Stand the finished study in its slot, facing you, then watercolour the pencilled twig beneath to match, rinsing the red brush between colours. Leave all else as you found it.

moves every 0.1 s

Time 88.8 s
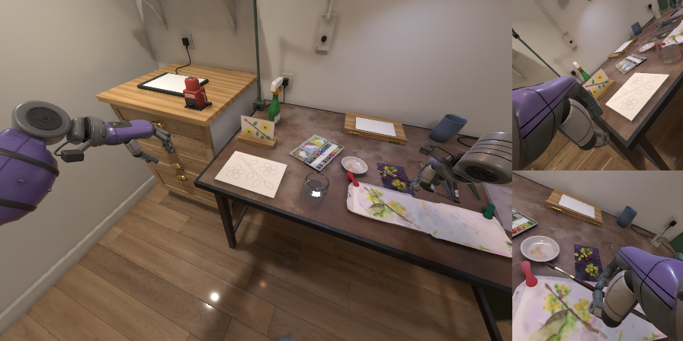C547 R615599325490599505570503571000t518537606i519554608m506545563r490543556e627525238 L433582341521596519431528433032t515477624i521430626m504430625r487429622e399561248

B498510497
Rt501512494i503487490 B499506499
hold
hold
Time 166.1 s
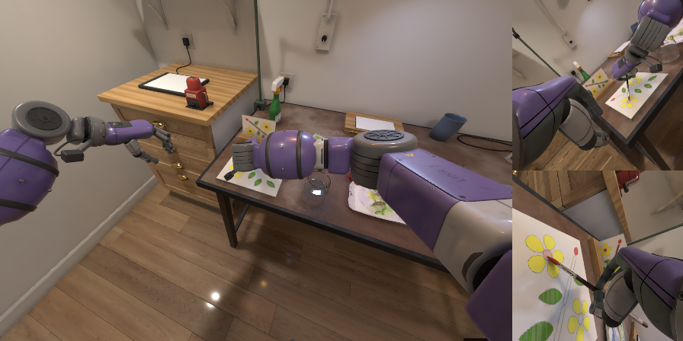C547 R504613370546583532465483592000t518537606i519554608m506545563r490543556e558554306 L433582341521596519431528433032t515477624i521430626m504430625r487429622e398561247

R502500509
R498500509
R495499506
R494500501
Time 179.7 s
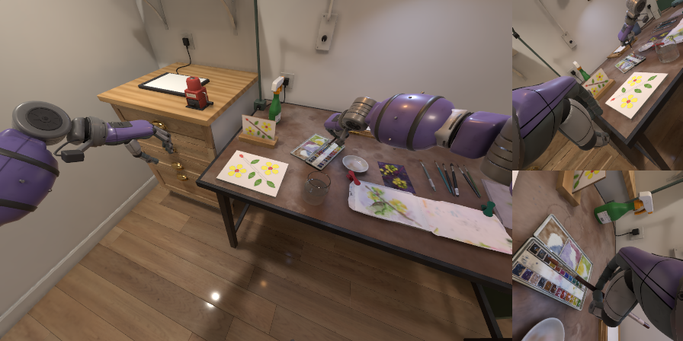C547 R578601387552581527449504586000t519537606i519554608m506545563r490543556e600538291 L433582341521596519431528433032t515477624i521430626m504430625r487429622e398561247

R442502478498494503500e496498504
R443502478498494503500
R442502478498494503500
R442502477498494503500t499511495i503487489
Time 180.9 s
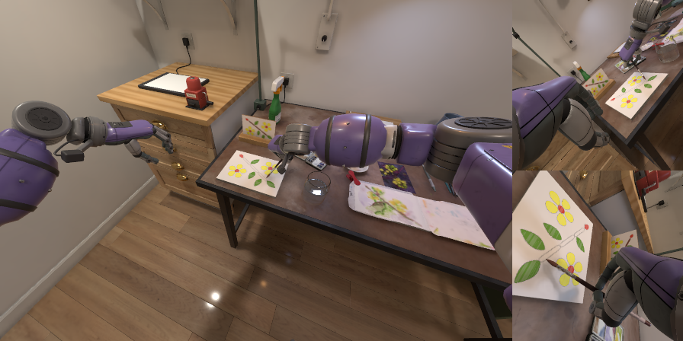C547 R527610368540586531434503575000t518537606i519554608m506545563r490543556e586544299 L433582341521596519431528433032t515477624i521430626m504430625r487429622e398561247

hold
R501500500
hold
R499504502
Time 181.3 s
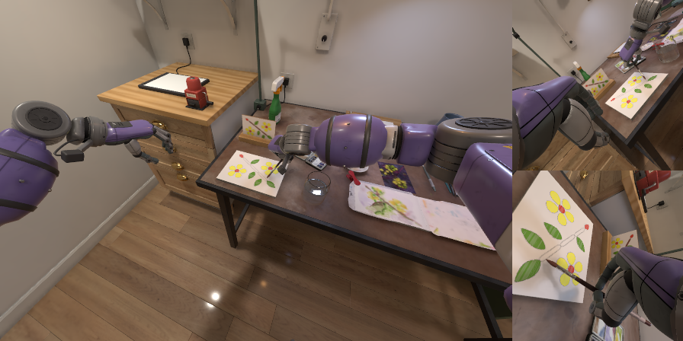C547 R527610368540586531434503575000t518537606i519554608m506545563r490543556e587544299 L433582341521596519431528433032t515477624i521430626m504430625r487429622e398561247

R498507502499500500500
R499508502
R501506503
R496503508
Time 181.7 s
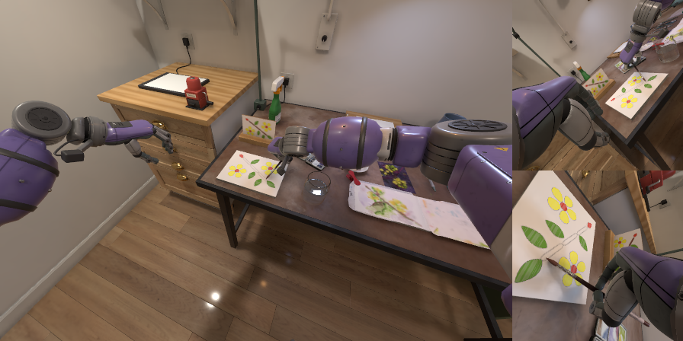C547 R527613369540587530434504575000t518537606i519554608m506545563r490543556e585545299 L433582341521596519431528433032t515477624i521430626m504430625r487429622e398561247

R490501515
R486500519
R486500519e479499510
R488500516
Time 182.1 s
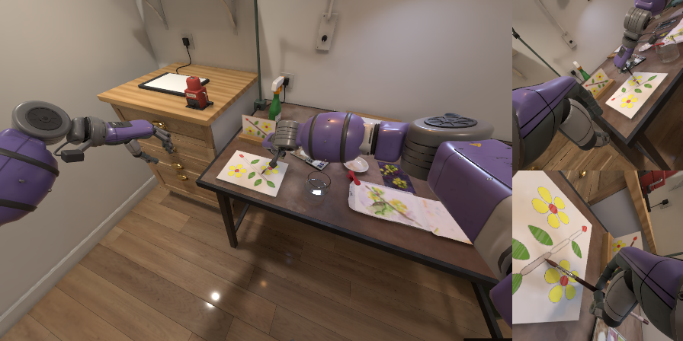C547 R522613376540587530434504575000t517537606i519554608m506545563r490543556e578546303 L433582341520596519431528433032t515477624i521430626m504430625r487429622e398561247

R488499515501500500500
R488500516
R487500518
R487500519
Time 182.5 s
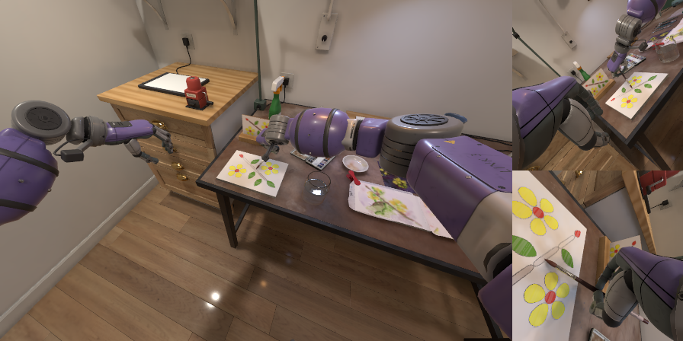C547 R517613384540586530434504575000t517537606i519554608m506545563r490543556e570546305 L433582341520596519431528433032t515477624i521430626m504430625r487429622e398561247

R487499518
R488500517
R488500516
R488500516
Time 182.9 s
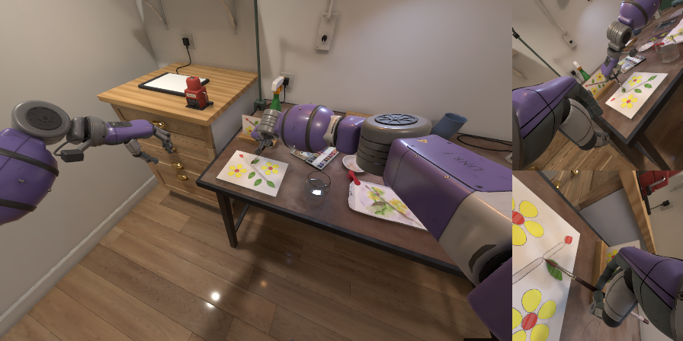C547 R511613391540587530434504575000t517537606i519554608m506545563r490543556e560547307 L433582341520596519431528433032t515477624i521430626m504430625r487429622e398561247

R487500517
R486500519
R487500517
R490500510
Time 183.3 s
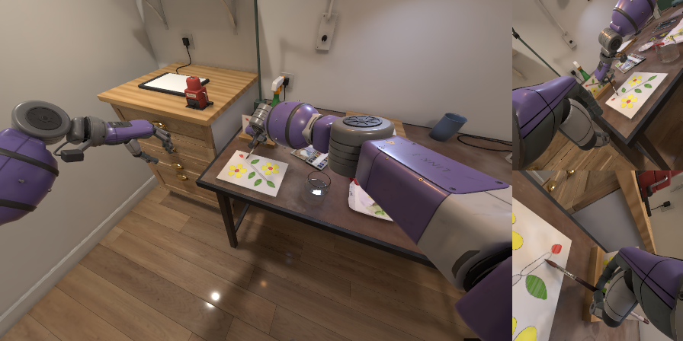C547 R506613398540587530434504575000t517537606i519554608m506545563r490543556e546548308 L433582341520596519431528433032t515477624i521430626m504430625r487429622e398561247

R496500501
R504500492
R511500485e530494502
R514500481
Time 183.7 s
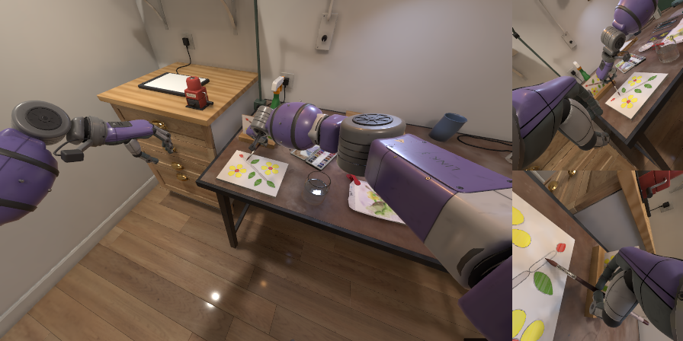C547 R507613395540586531434504575000t517537606i519554608m506545563r490543556e551547308 L433582341521596519431528433032t515477624i521430626m504430625r487429622e398561247

R514500481
R513500483
R512500484
R512500483
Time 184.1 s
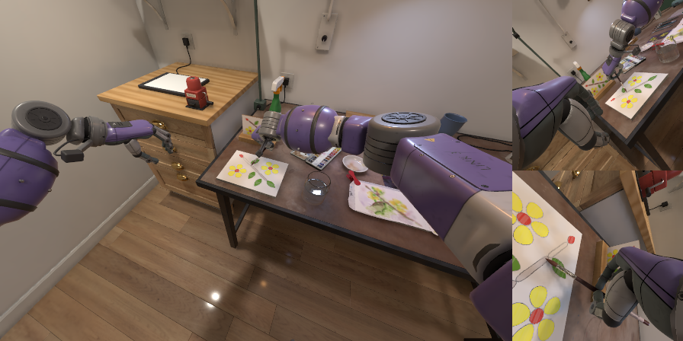C547 R513613388540586531434503575000t517537606i519554608m506545563r490543556e563546307 L433582341521596519431528433032t515477624i521430626m504430625r487429622e398561247

R513501482
R513501482
R513500482
R512500483
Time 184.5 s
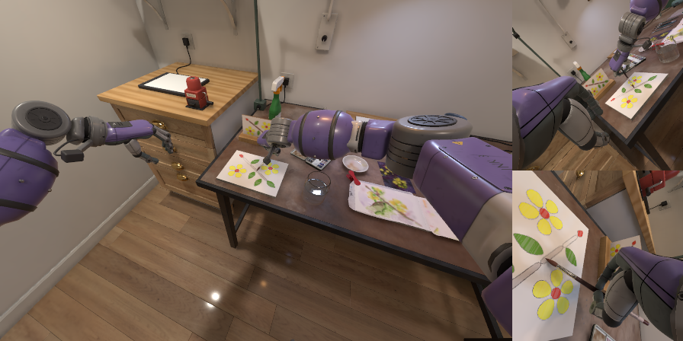C547 R519613379540586531434503575000t517537606i519554608m506545563r490543556e572546305 L433582341521596519431528433032t515477624i521430626m504430625r487429622e398561247

R511500484e517495495
R511500484
R512500483
R514501482
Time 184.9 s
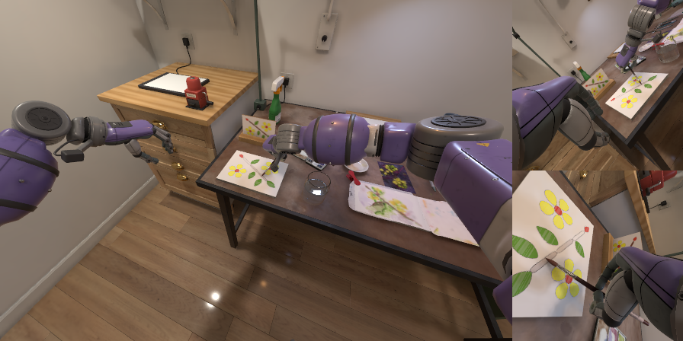C547 R524613372540586531434503575000t517537606i519554608m506545563r490543556e580545302 L433582341521596519431528433032t515477624i521430626m504430625r487429622e398561247

R513499483
R507494488
R501489495
R499485499
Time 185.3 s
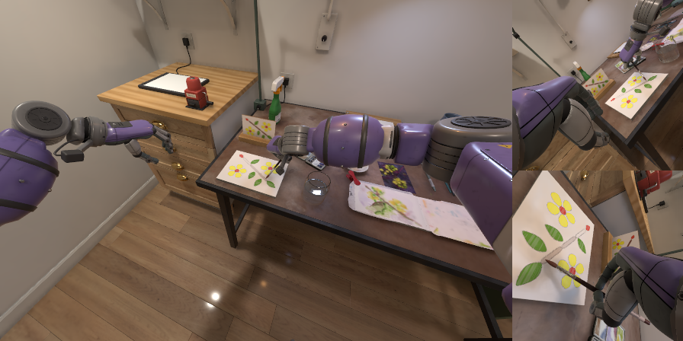C547 R526610368540586531434504575000t517537606i519554608m506545563r490543556e585544299 L433582341521596519431528433032t515477624i521430626m504430625r487429622e398561247

R499484500
R500489500
hold
hold
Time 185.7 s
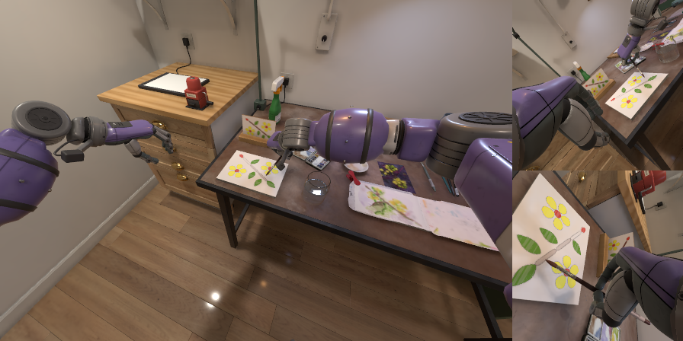C547 R526606368540586531434504575000t517537606i519554608m506545563r490543556e586542299 L433582341521596519431528433032t515477624i521430626m504430625r487429622e398561247

hold
hold
R501511502
R502521504
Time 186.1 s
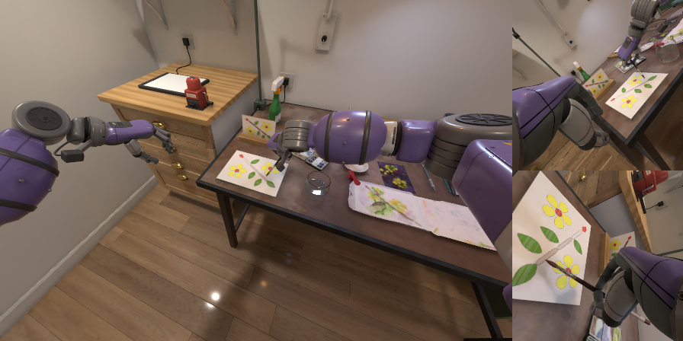C547 R526609368540586531434504575000t517537606i519554608m506545563r490543556e586543300 L433582341521596519431528433032t515477624i521430626m504430625r487429622e398561248

R503520503
R501511504e496501502
R496504509
R490501515
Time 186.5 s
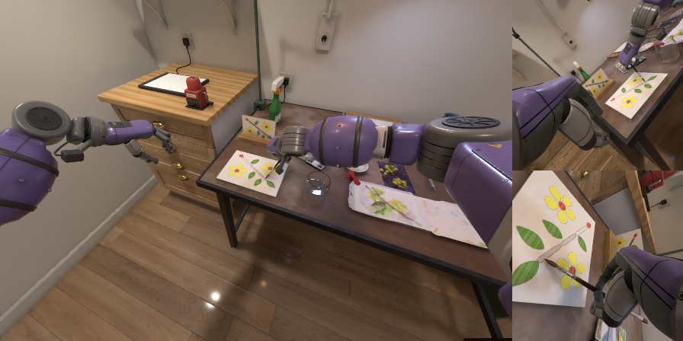C547 R526613371540586531434504575000t517537606i519554608m506545563r490543556e583544300 L433582341520596519431528433032t515477624i521430626m504430625r487429622e398561248

R487500518
R486500518
R487499517
R488499516t502511495
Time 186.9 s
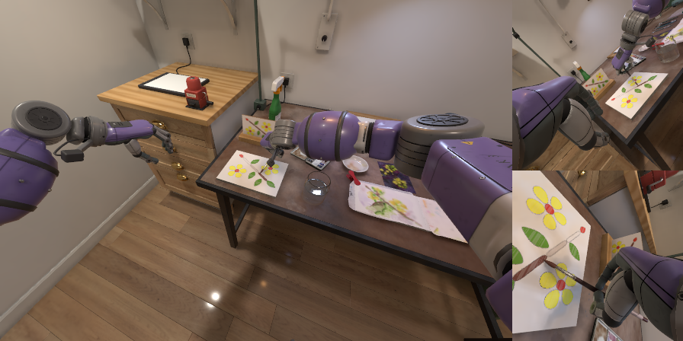C547 R520613379540586530434504575000t517537606i519554608m506545563r490543556e575545304 L433582341520596519431528433032t515477624i521430626m504430625r487429622e398561247

R488500516
R487500518
R487500518
R487500518
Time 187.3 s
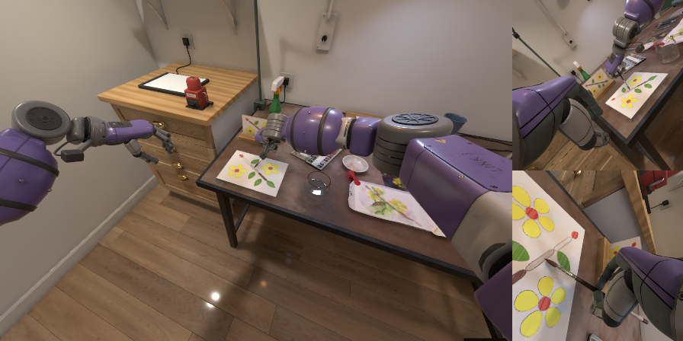C547 R515613386540587530434504575000t517537606i519554608m506545563r490543556e567546306 L433582341520596519431528433032t515477624i521430626m504430625r487429622e398561247

R487500517
R489500516
R488500516
R487500518
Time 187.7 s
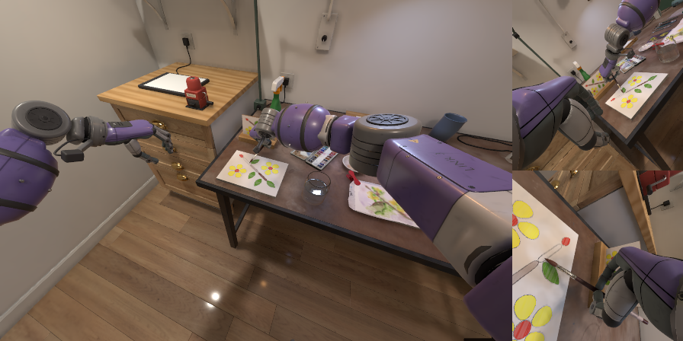C547 R510613393540587530434504575000t517537606i519554608m506545563r490543556e556547308 L433582341520596519431528433032t515477624i521430626m504430625r487429622e398561247

R486500519
R487500518
R490500510
R495500501
